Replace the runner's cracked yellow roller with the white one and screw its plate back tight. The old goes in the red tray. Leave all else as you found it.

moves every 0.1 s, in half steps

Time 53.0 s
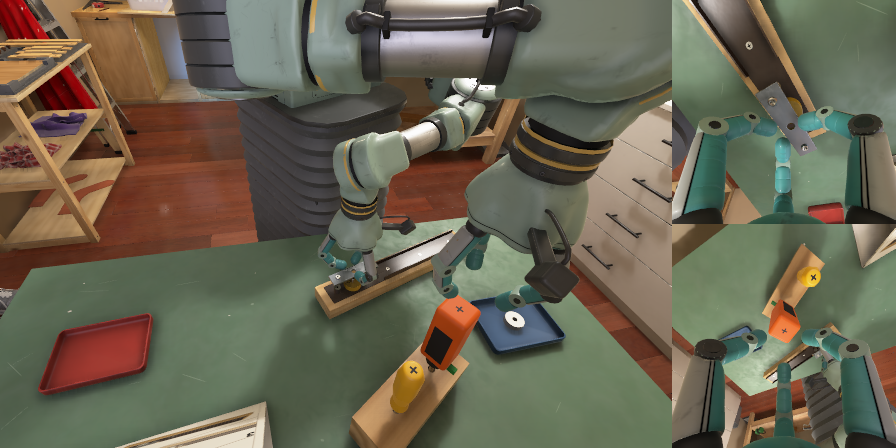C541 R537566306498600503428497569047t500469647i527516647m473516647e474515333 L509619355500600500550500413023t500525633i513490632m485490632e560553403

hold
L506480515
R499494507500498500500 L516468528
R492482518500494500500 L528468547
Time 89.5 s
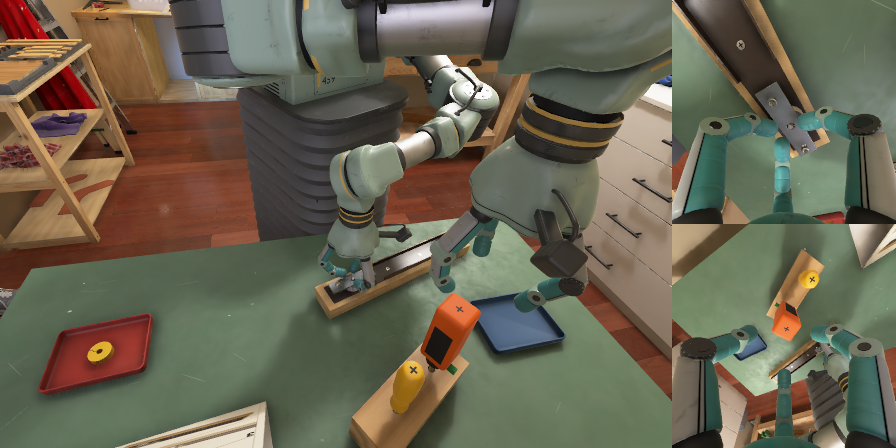C541 R538562306500600500431500572068t500458646i537521646m464521647e473513334 L509626355501600495550495414022t500525634i512490632m487490631e560557404

Lt500502499i510497500m491497501
Lt500506500i514495501m487495502
Lt500507501i514494501m488494501
Lt500505500i508496501m493496501
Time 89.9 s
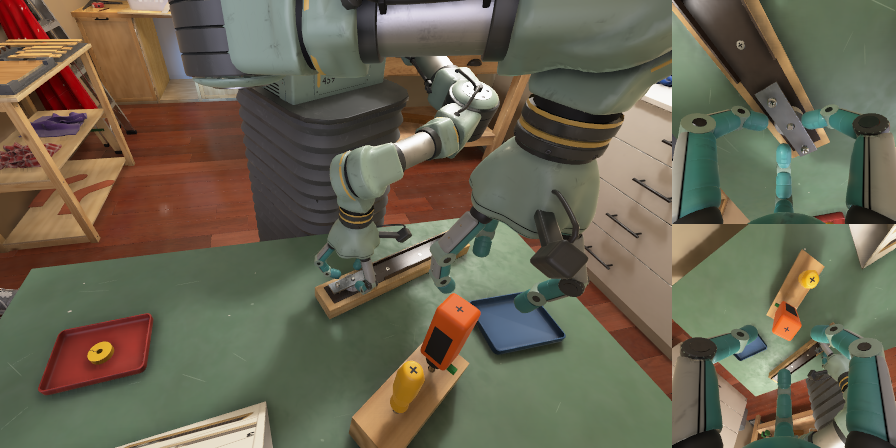C541 R538562306500600500431500572068t500458646i537521646m464521647e473513334 L509626355501600495550495414043t500531634i525485632m475485632e560557404

Lt500501499
hold
hold
R500512504 L500478504
R499526507500502500500 L502460504t500503502i504498504m495498504
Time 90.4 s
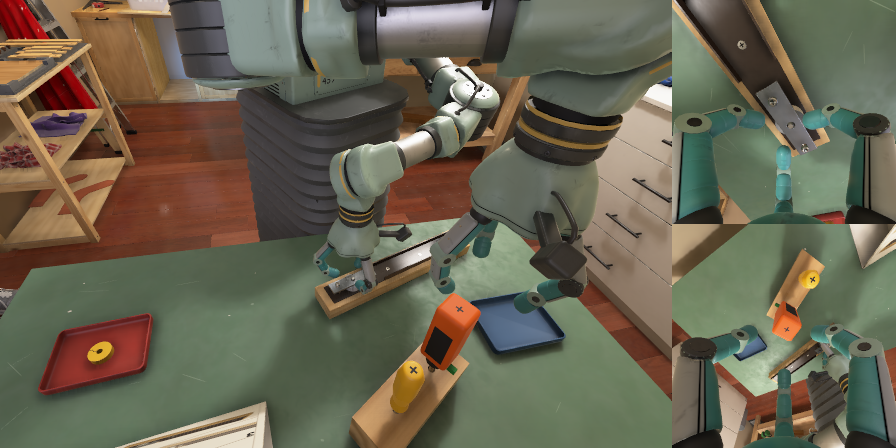C541 R538564306500600500431500572068t500458646i537521646m464521647e473513334 L509624355501600495550495414046t500531633i527484633m473484633e560557404

R497540508 L507440508499502503500t500507509i508495512m492495512
R497540508 L517434515498504505500t500514513i512493513m487493513e537472506
R498532505 L543422530492506512500e576474523
R498522505 L568416546487510516500e617480549
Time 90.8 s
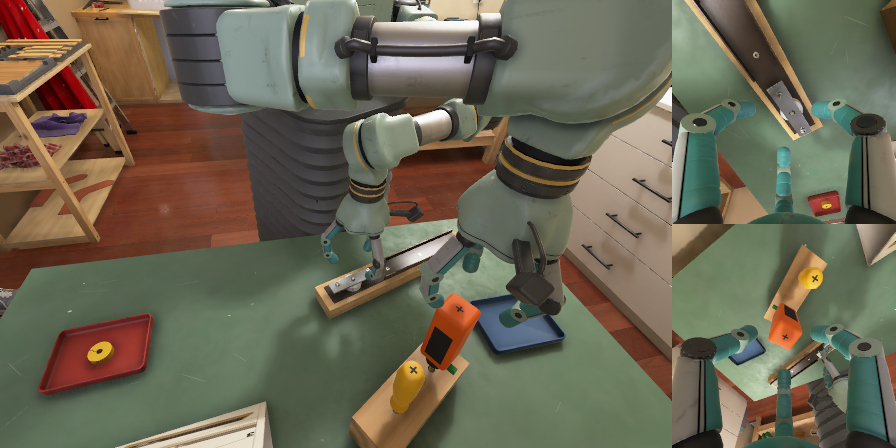C541 R537571306500600500431500573068t500458646i537521646m464521647e472518332 L513612358497600493548495412074t500544645i539477646m460477646e567551405

R500512504 L593412557483512522500t500503502
L600416565479516524500t500501500
R500502504 L603418568478516524500t500501500
L603420568478516524500
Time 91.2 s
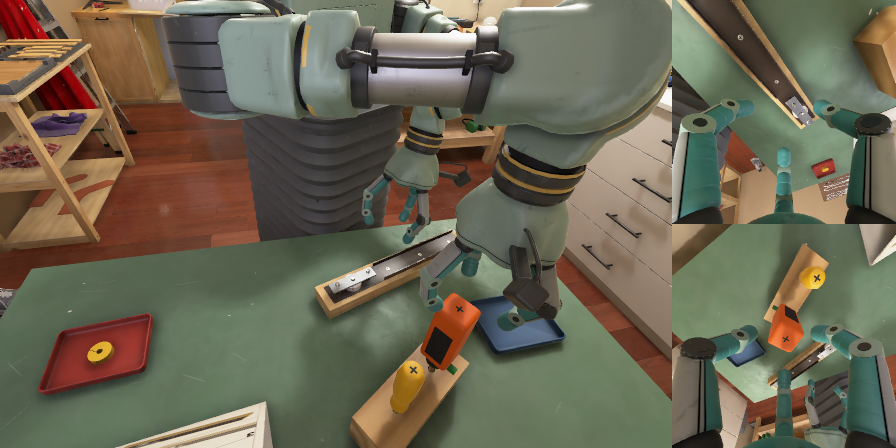C541 R537572306500600500431500573068t500458646i537521646m464521647e471519332 L530597369482596480541489409076t500546646i540477646m460477647e593548420

L603420566478514524500
L603422566478514524500
L603422566477514522500
L603422568477514522500
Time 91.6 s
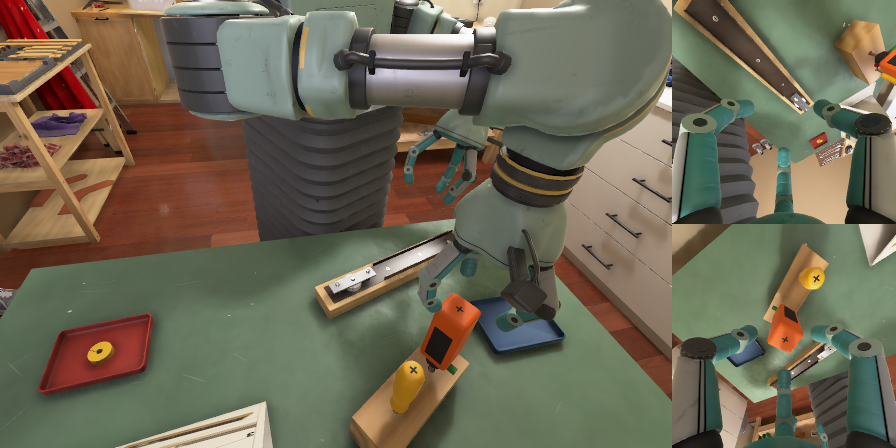C541 R537572306500600500431500573068t500458646i537521646m464521647e471519332 L548583380466589469535481408076t500546646i540477646m460477647e613548444

L603420566475514523500
L603420566473514524500
L603422566472514522500
L602422564473512520500
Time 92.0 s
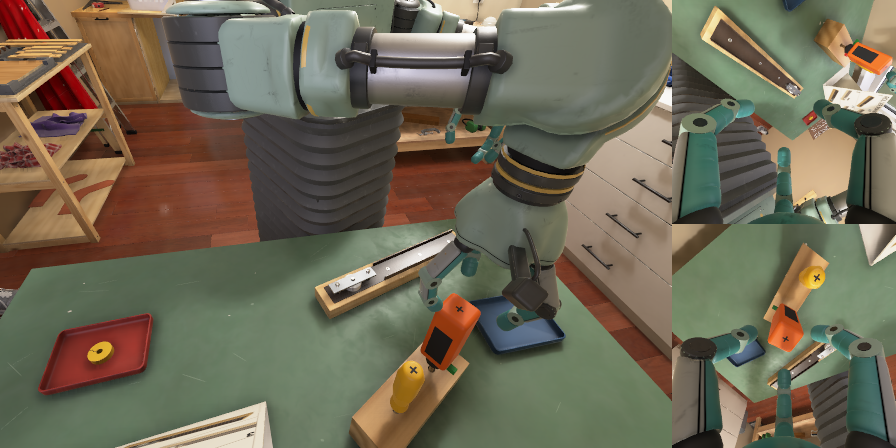C541 R537572306500600500431500573068t500458646i537521646m464521647e471519332 L567569391451577459531471409076t500546646i540477646m460477647e623548472

L599424563473510520500
L591430558475510519500
L574444548478508515500
L550458533485506511500
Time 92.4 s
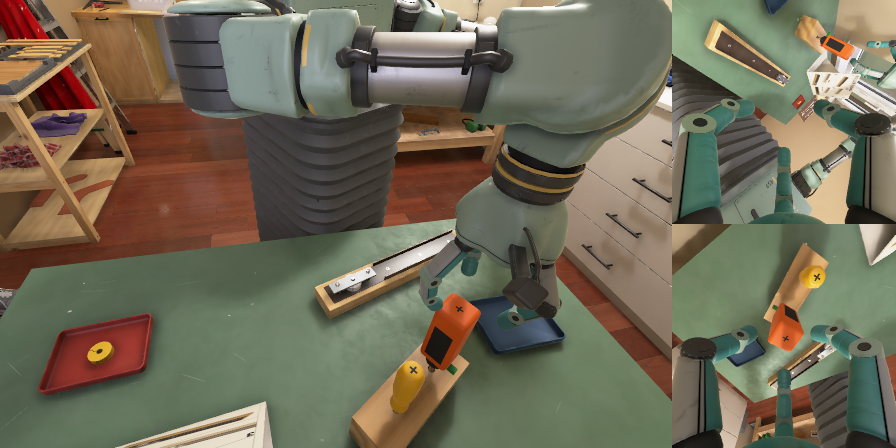C541 R537572307500600500431500573068t500458646i537521646m464521647e471519332 L582557401441564451529460413076t500546646i540477646m460477647e625547492

L525476518491504506500
L509488507
hold
hold
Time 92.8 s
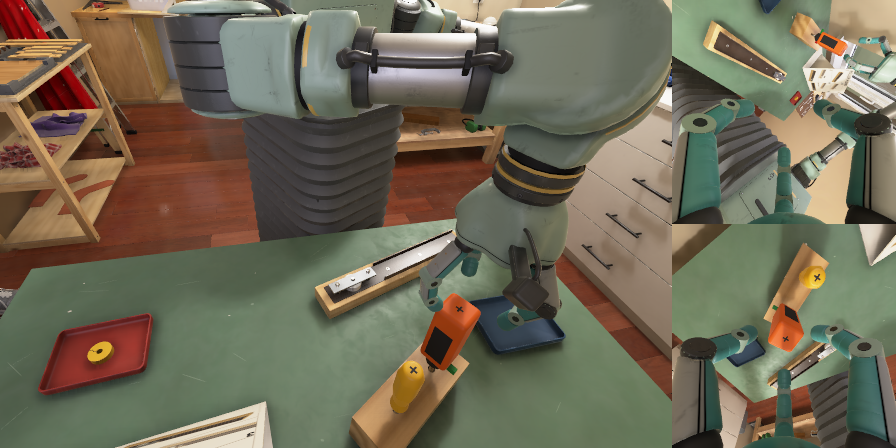C541 R537572306500600500431500573068t500458646i537521646m464521647e471519332 L585555402439562450529459414076t500546646i540477646m460477647e624547496

L496498502
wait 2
R496498502 L496498500
R494498500
L493498499
hold
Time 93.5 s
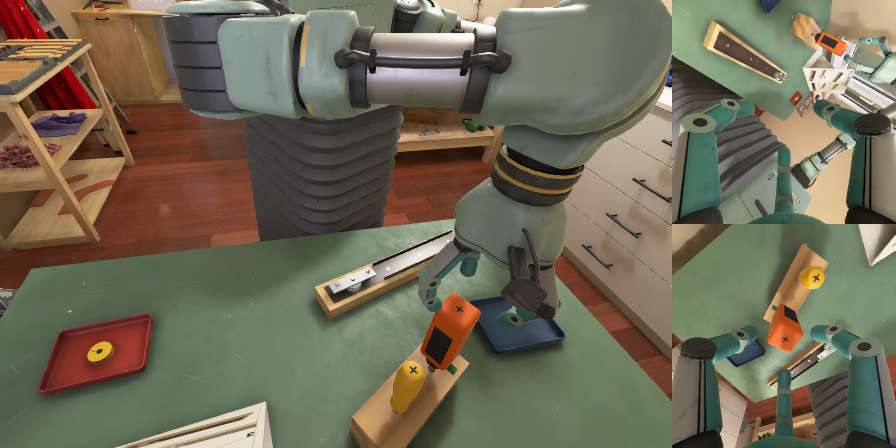C541 R537572306500600500431500573068t500458646i537521646m464521647e471519332 L584555402440562450529459414076t500546646i540477646m460477647e624547496

L496498502
hold
hold
R498512505500502500500
R497530508
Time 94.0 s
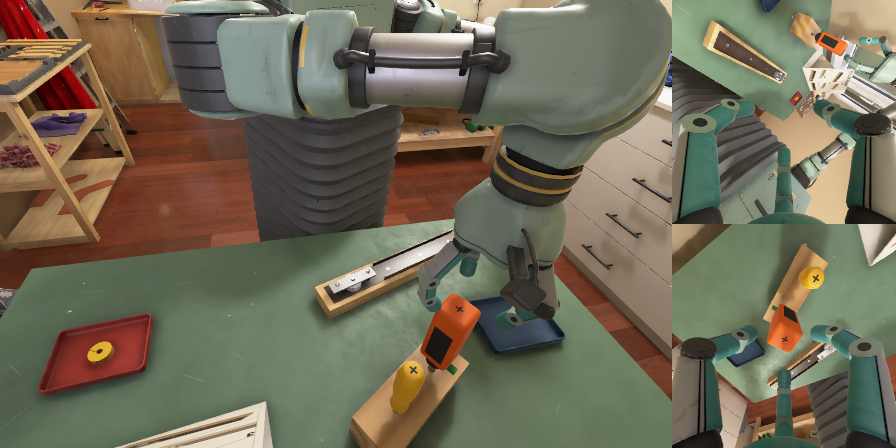C541 R537573307500600500431500573068t500458646i537521646m464521647e471520332 L584555402440562450529459414076t500546646i540477646m460477647e624547496

R497552508
R497566503
R497580503
R496588502
